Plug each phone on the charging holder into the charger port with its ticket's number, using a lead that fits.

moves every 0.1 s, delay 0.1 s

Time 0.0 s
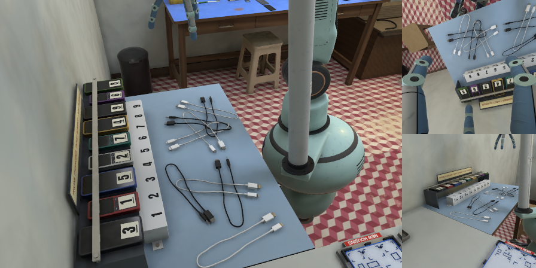C543 R480584458500600500448500414142t500418647i571541647m429541647e566528461

hold
R500497500
R500490500e500491499
R500482500e501482499
R500479500e501478498
R500483500e500481499
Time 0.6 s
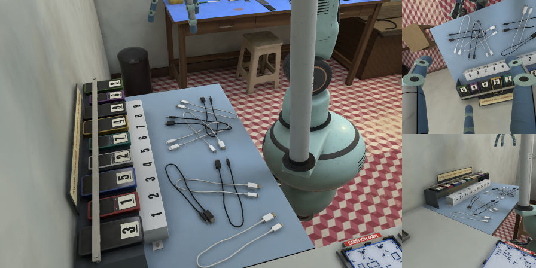C543 R480578457500600501448500414142t500418647i571541647m429541647e566525461

R500489500e499488499
hold
R500500500
hold
hold
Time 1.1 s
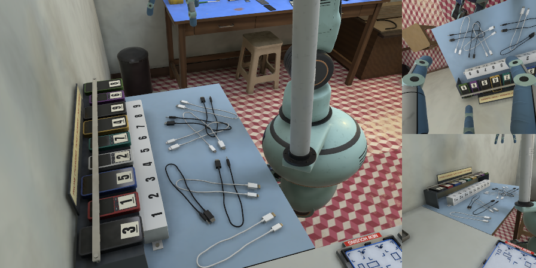C543 R480574458500600500448500414142t500418647i571541647m429541647e566519461

hold
B498499505
B494498515
B490497526
B486495537
B482493547
B479491556
